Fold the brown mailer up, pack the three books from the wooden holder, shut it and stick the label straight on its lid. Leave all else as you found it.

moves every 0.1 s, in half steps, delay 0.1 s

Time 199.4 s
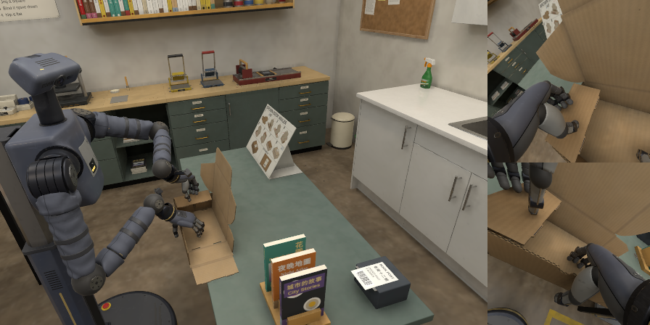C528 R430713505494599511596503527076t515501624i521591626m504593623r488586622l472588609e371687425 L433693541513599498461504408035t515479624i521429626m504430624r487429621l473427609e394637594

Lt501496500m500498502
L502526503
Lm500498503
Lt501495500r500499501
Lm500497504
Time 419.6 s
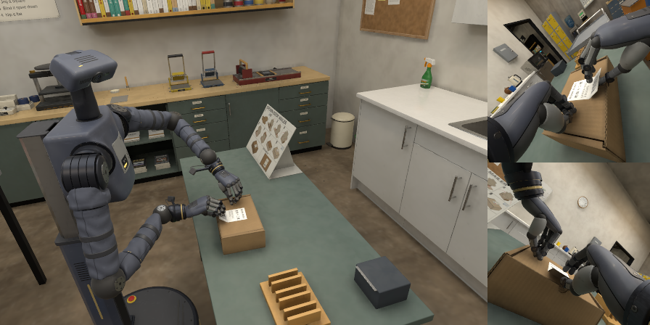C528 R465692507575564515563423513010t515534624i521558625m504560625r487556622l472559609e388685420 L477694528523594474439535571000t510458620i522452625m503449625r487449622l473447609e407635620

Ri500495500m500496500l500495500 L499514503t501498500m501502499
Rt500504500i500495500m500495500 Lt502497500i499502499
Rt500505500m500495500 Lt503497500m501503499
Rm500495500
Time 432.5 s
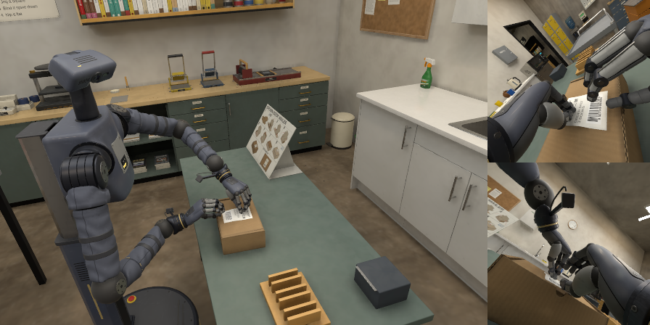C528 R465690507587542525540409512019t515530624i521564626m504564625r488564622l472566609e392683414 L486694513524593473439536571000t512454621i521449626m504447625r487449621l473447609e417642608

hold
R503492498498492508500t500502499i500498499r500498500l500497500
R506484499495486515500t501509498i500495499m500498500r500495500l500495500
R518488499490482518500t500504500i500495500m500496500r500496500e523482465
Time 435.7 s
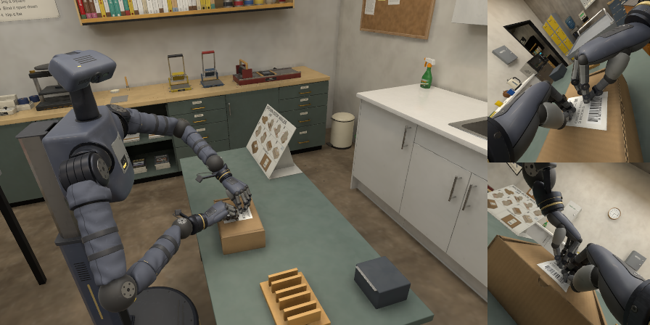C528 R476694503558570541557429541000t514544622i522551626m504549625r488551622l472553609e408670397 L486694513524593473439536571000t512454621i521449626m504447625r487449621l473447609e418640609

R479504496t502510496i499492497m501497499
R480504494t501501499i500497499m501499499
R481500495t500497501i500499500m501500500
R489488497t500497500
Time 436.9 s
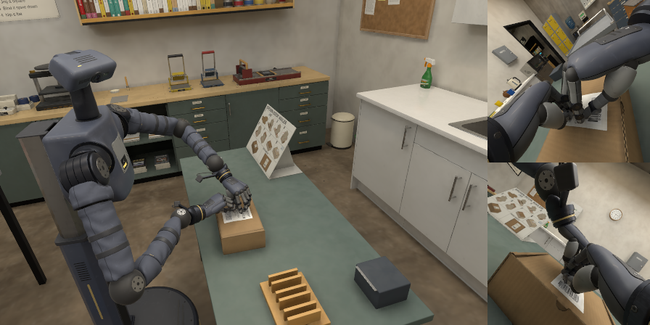C528 R474693514558571541557429541000t514542622i522551626m504549625r488551622l472553609e410674405 L486694513524593473439536571000t512454621i521449626m504447625r487449621l473447609e418640608

R487510498
R481504495
R481504495t500502500i499497499
R481504495t500500501i499498500
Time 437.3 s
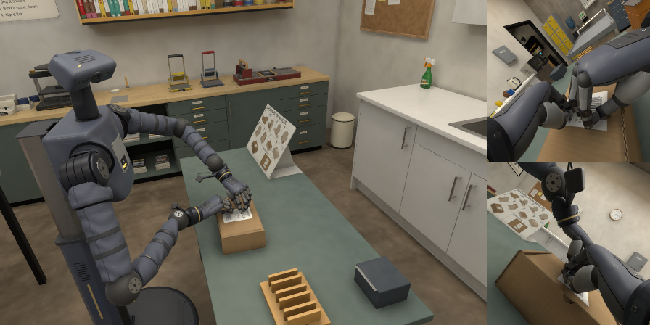C528 R471694514558570541557429541000t514543622i522552626m504550625r488551622l472553609e407676406 L486694513524593473439536571000t512454621i521449626m504447625r487449621l473447609e418640608

R483504494
R491504496i500497499
hold
hold
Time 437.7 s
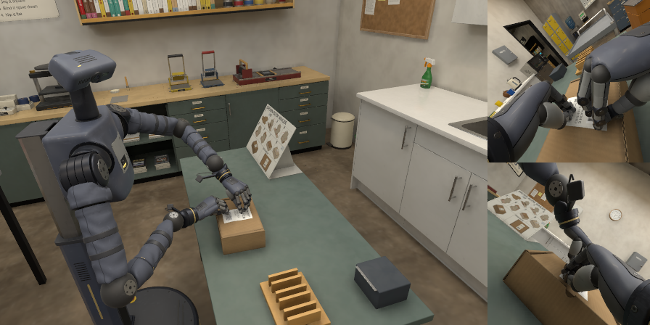C528 R467694513558570541557429541000t514544623i522552626m504550625r488551622l472553609e404676405 L486694513524593473439536571000t512454621i521449626m504447625r487449621l473447609e418640608

R503492498
R509482495t500509496i499493497m500497498
R531484500t500503499i499496499m500498499e529492499
R546498507t500499500i499498500m500499500
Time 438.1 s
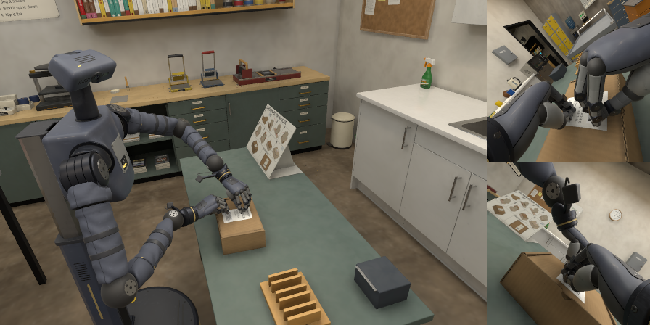C528 R468692512558571541557429541000t514544622i522551626m504550625r488551622l472553609e405675404 L486694513524593473439536571000t512454621i521449626m504447625r487449621l473447609e418640608

R540518509
R521532504
R501526497
R490516495t500503499i500497499m500498499
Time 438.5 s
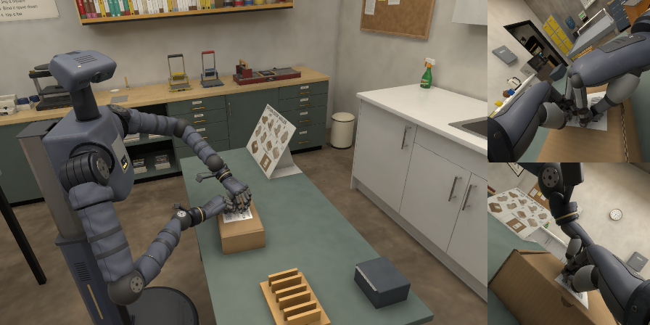C528 R474694514558570542557429541000t514545622i522551626m504550626r488551622l472553609e409676406 L486694513524593473439536571000t512454621i521449626m504447625r487449621l473447609e418640609

R484514496t501511495i499490496m500495497
R480514494t501513493i499489495m500494496
R478512495t502509496m501494497r500496500l500496500
R483508494t502503499i499495498m501495497
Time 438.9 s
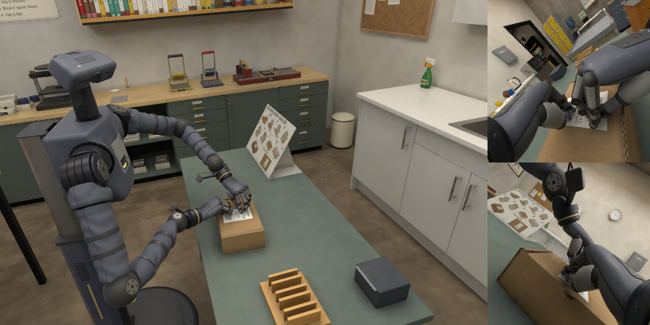C528 R470695513558570542557429541000t512547620i523548625m503552626r488551622l472553609e406676405 L486694513524593473439536571000t512454621i521449626m504447625r487449621l473447609e418640609

R489492497t502499501i499498499m501496498
R500476496e514488489
R523478484t503503500i499500500r500504500l500504500
R543492470t503505499i499499499
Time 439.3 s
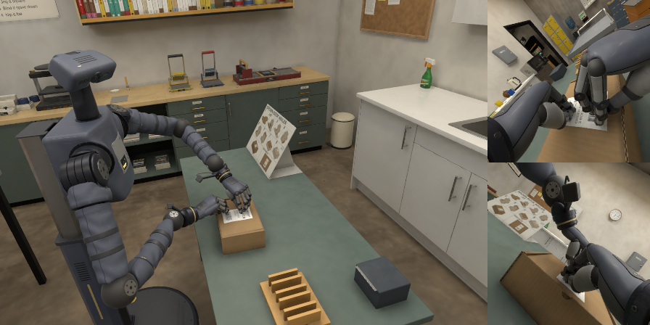C528 R468692512558570541557429541000t512544622i522547624m504551625r488547622l472549609e405675404 L486694513524593473439536571000t512454621i521449626m504447625r487449621l473447609e418640609

R552500462t503506499i499498499r500503500l500503500
R551504465t503507498i498496498
R537520476t504508498m500496498
R520532486t504509497i499495498
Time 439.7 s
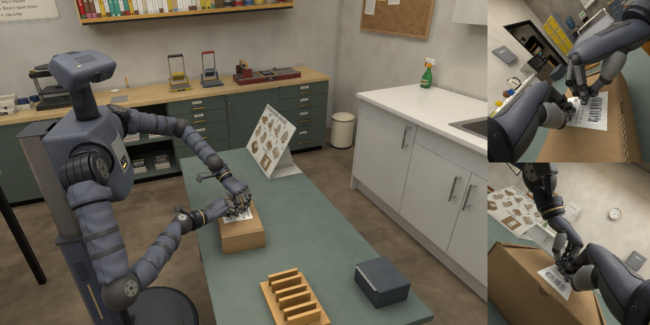C528 R478692505558571541557429541000t512545622i521548625m504551626r488551622l472553609e409671399 L486694513524593473439536571000t512454621i521449626m504447625r487449621l473447609e418640608

R500526493t503501500i500499500m500498499
R490514495500500500500t503497501i501500500
R481512495t503500500i500497499m501496498
R478512495t504510496i499491496m501493497e489498490
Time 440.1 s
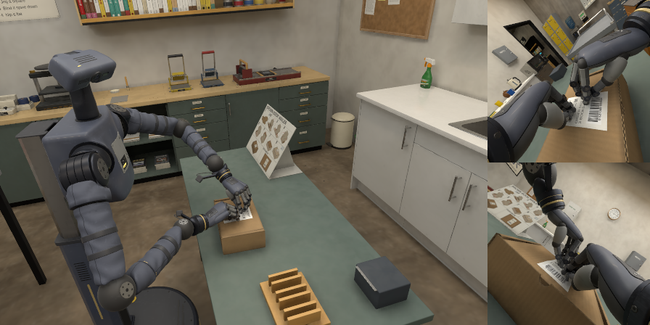C528 R477695503558570542556428541000t512548621i522550626m503553626r488551622l472553609e406671398 L486694513524593473439536571000t512454621i521449626m504447625r487449621l473447609e418640608

R476512496t505511495i498490495m501492496e489498490
R479510496t504507498i498490496m501493497r500496500l500496500
R479508496t503501501i498494498m501494498
R481506495t503499501i499495498m500495498
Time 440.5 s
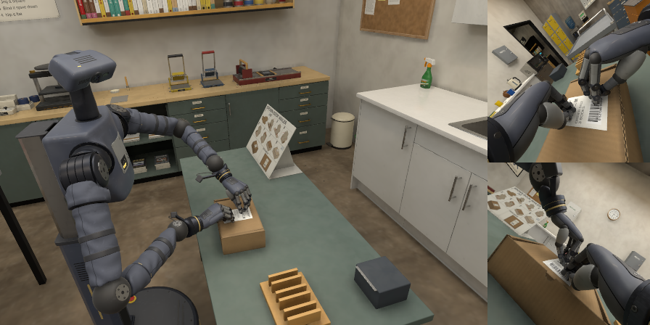C528 R472695502558570542556428541000t513549621i522550625m504553627r488549622l472551609e404671397 L486694513524593473439536571000t512453621i521449626m504447625r487449621l473447609e418640609

R489490497i499495498r500501500l501500500
R499476503t503499501i499497499r500504500l500504500
R516478516t504503499i499496498
R533492527t504504499
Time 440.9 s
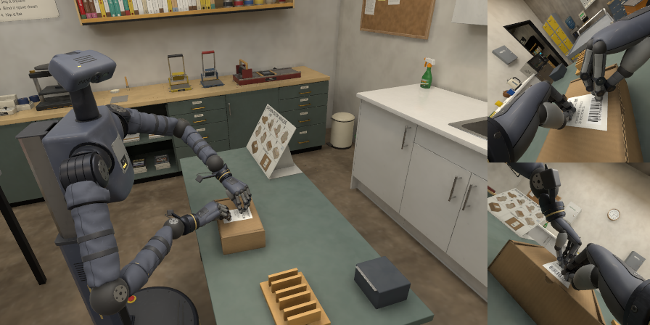C528 R470692502558570541557429541000t512547622i522550626m503552626r488550622l473551609e403670395 L486694513524593473439536571000t512454621i521449626m504447625r487449621l473447609e418640609

R538502533t504503499m501496498
R535508530t504507497i499493497m501495497
R523520519t504508497
R509530507t503500500i499497499m501497498
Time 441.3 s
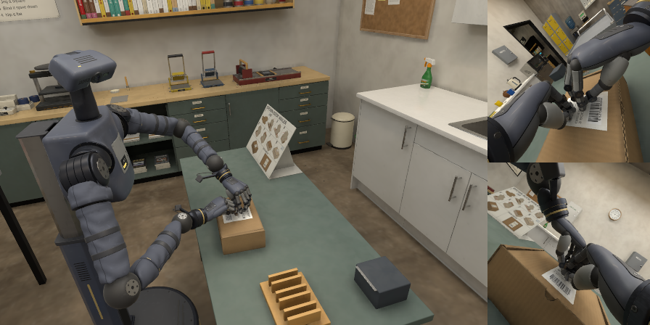C528 R477693509558570542557429541000t513548622i522550625m503552626r488551622l472553609e408673401 L486694513524593473439536571000t512454621i521449626m504447625r487449621l473447609e418640609

R493524497t502497501i499499500m500497499e490504499
R483510494t502496501m500497499e489498493
R476510496t503500500i499495498m500495498
R475510494t504510495i499489495m501492496
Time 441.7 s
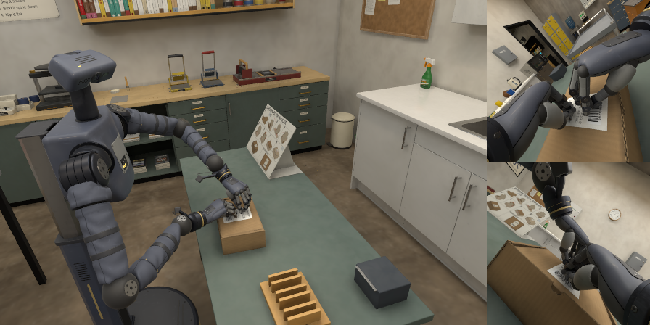C528 R474695508558570542556428541000t512548621i522552626m503553627r488551622l472553609e407674402 L486694513524593473439536571000t512454621i521449626m504447625r487449621l473447609e418640609

R475510494t505513495i498488495
R478510495t504509497r500496500l500496500
R486512497t504503500i498493498m501493497
R496514498t504499501i500494498m501494497
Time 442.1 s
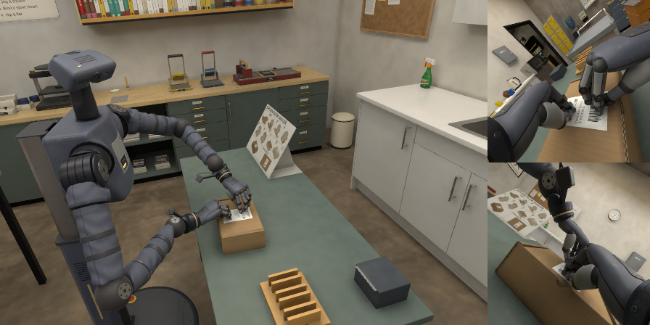C528 R469696507558570542556428541000t511549621i521550625m503554627r488549622l472551609e403674401 L486694513524593473439536571000t512453621i521449626m504447625r487449621l473447609e418640608

R502514499r500498499
hold
hold
R503518501 L502516503
R503520501 L502506503
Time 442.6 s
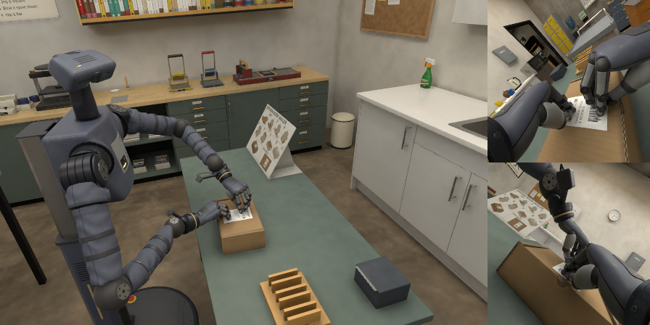C528 R469696507559569542556428541000t512549621i522550626m503554627r487548622l472549609e402674401 L486694513524593473439536571000t512453621i521449626m504447625r487449621l473447609e418640608

L501494502
L498484501
L493484485
L489496469
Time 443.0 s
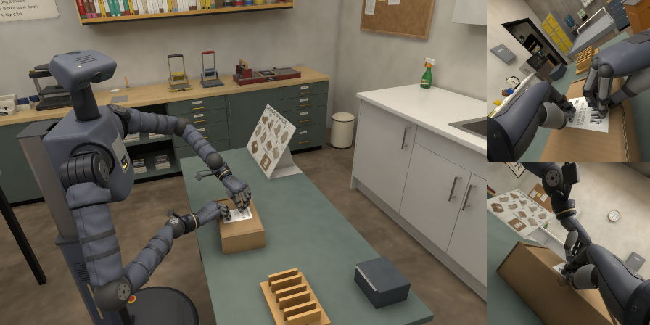C528 R469696507559569542556428541000t512550621i522550626m503554627r487548622l472549609e402674401 L485692513523594474438534571000t512455622i521450626m504448626r487449621l473447609e418639609

L484504461
L486508464
L491518477
L500528493
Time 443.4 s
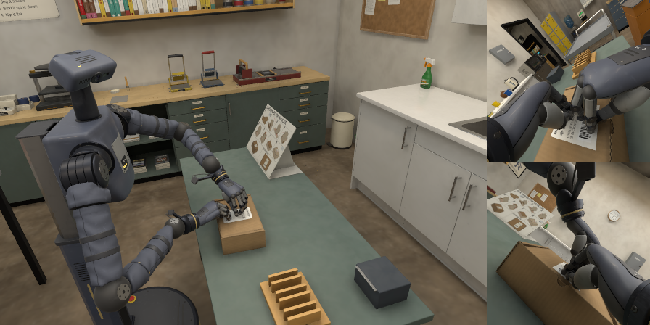C528 R469696507559569542556428541000t512550621i522550626m503554627r487548622l472549609e402674401 L482692505522594474438534571000t512455622i521450626m504448626r487449621l473447609e419644605

L513520502t503500501i500502499m500503499
L525514506t503499501i500503499
L533514508t503498500i500504498
L534514510m501504498
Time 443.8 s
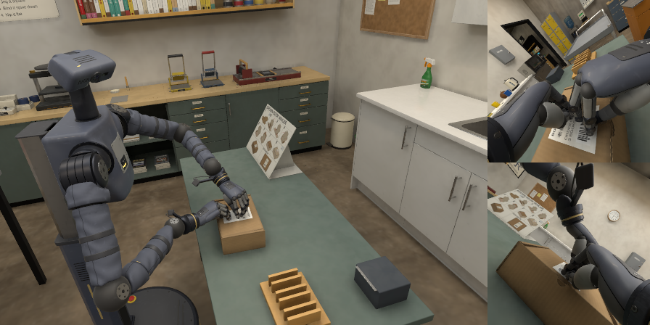C528 R469696507559569542556428541000t512550621i522550626m503554627r487549622l472549609e402674401 L484694505523594474439535571000t513454622i521449626m503448626r487449621l473447609e419645604

L532514511
L535514512
L534514510
L532510511
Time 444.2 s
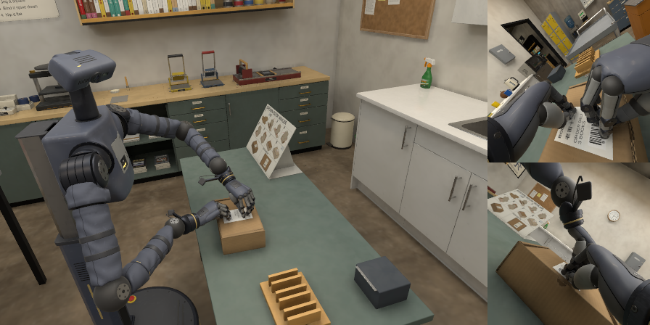C528 R469696507559569542556428541000t512550621i522550626m503554627r487549622l472549609e402674401 L490694506523594474439535571000t513454622i521450625m504448626r487449621l473447609e422642602

L522498510
L510484508
L484482508
L461492512
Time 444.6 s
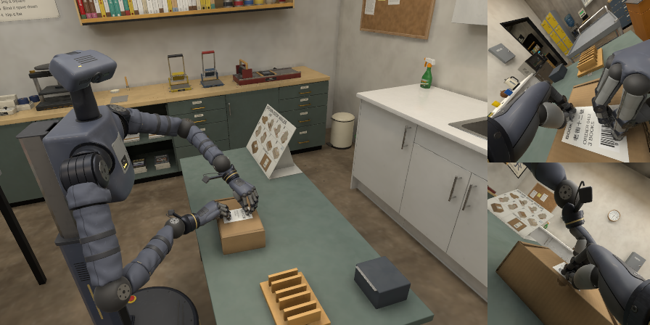C528 R469696507559569542556428541000t512550621i522550626m503554627r487549622l472549609e402674401 L492691507522594474438534571000t512456623i521451625m504448626r487449621l473447609e425638602

L448504515
L451506515
L467520511
L487530505
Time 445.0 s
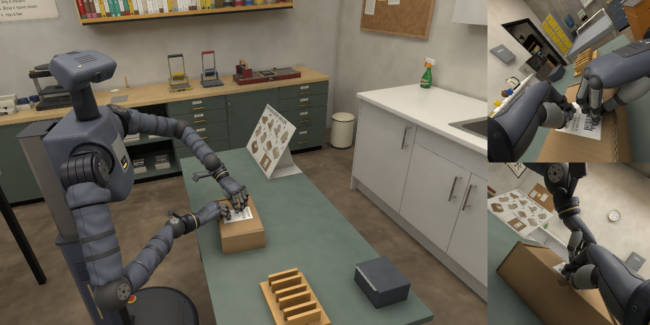C528 R469696507559569542556428541000t512550621i522550626m503554627r487549622l472549609e402674401 L482692510523594474438534571000t512456623i521451625m504448626r487449621l473447609e418642608

L507524503t503500500i499501499m500502499
L522516505t503499500i500501500m500503499
L532514506t502498499i500502499
L536514509t502499499i500502499
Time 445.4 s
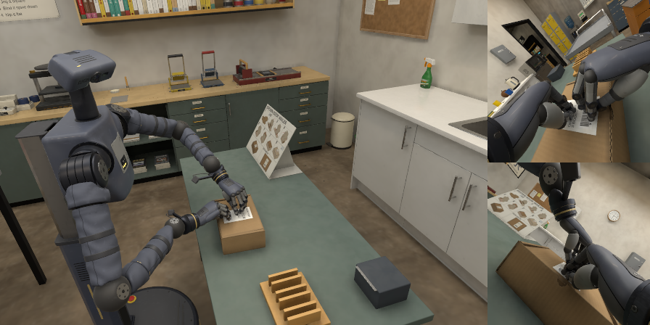C528 R469696507559569542556428541000t512550621i522550626m503554627r487549622l472549609e402674401 L483694510523594474439535571000t513455622i521450626m504448626r487449621l473447609e416643608

L536514509
L534514510t502499500
L534514510
L531510509t502498500e521476492
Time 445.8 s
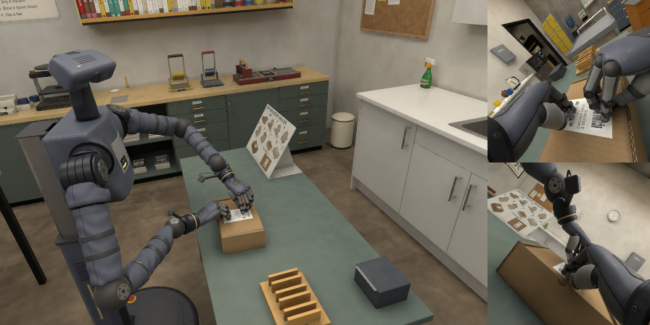C528 R469696507559569542556428541000t512550621i522550626m503554627r487549622l472549609e402674401 L489694511523594474439535571000t513455622i522449625m504449625r487449621l473447609e420640607

L523496507i499504498m500502499e517474497
L510484505t502498500e506480506
L481482507e487496517
L457492514i499504499e467514527
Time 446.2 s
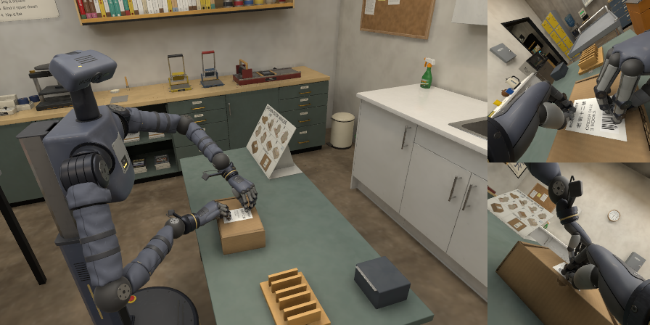C528 R469696507559569542556428541000t512550621i522550626m503554627r487549622l472549609e402674401 L491692512523594474438534571000t513455622i521449625m504449626r487449621l473447609e423635606

L447502516e457520530
L448508515
L464520510
L484532508
